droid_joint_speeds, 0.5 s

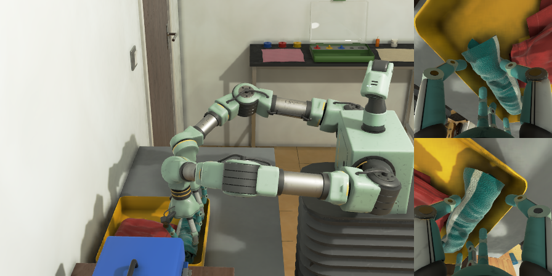R joints 103 8 -119 67 -88 88 25, 569 -51 869, -10 1 -100, -100 0 10, 91, tips 0 -53 146, 47 27 146, -46 27 147. L joints 104 14 -121 71 -89 87 23, 569 98 869, -10 1 -99, 99 0 -10, 69, tips 0 43 146, 36 -21 147, -36 -21 146. Torso joints 300. Base. Camera 362 1449 1891, 9 -89 -45, -100 -9 -2

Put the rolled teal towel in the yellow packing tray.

[0.12, 0.01, 0.02, 0.00, 0.03, 0.12, -0.06, 0.36, 0.000, 0.000, 0.000, 0.000, 0.000, 0.000, 0.000, 0.000, 0.000, 0.12, 0.00, 0.01, -0.01, 0.04, 0.12, -0.08, 0.39, 0.000, 0.004, 0.000, 0.004, -0.002, 0.000, -0.002, -0.002, 0.000, 0.000, 0.000, 0.000, 0.000]
